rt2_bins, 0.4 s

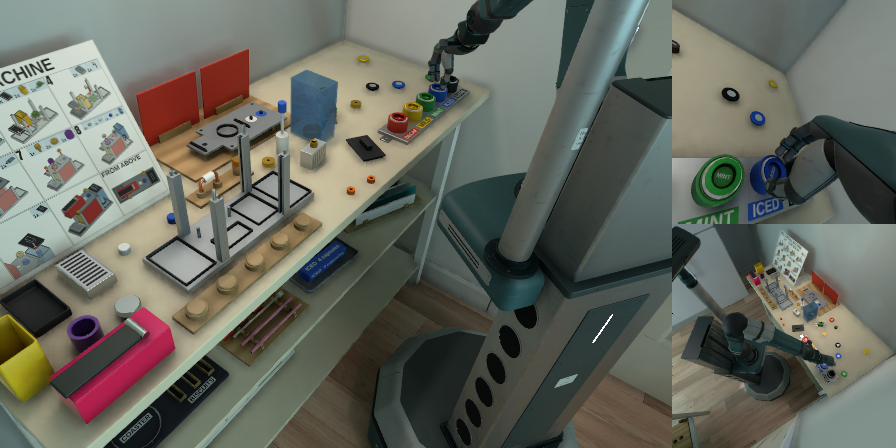R 563 -26 899, 0 0 -100, 100 -8 0, 33, tips 14 23 124, 24 70 125, 7 73 125. Base. Camera -496 670 1471, 69 -29 -66, -33 -94 7

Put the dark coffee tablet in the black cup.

0 143 171 140 128 128 148 155 129 128 128 128 128 128 128 126 128 128 128 128
